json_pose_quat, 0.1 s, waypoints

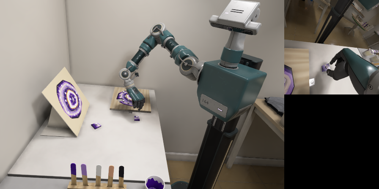R 182 -418 876, -2 -3 -100, -32 95 -3, 9, tips 15 30 124, 15 64 126, 7 43 74, -10 40 66, -21 39 60. Base. Camera 805 391 1512, -55 -69 -47, -81 58 10
{"arm": {"position": [0.182, -0.418, 0.876], "rotation": [0.012, 0.164, -0.986, 0.016], "gripper": 0.009, "thumb": [0.015, 0.030, 0.124], "index": [0.015, 0.064, 0.126], "middle": [0.007, 0.043, 0.074], "ring": [-0.010, 0.040, 0.066], "little": [-0.021, 0.039, 0.060]}, "base": [0.000, 0.000, 0.000]}

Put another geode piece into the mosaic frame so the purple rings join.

{"arm": {"position": [0.187, -0.405, 0.861], "rotation": [0.003, 0.122, -0.993, 0.001], "gripper": 0.008, "little": [-0.021, 0.039, 0.059]}}
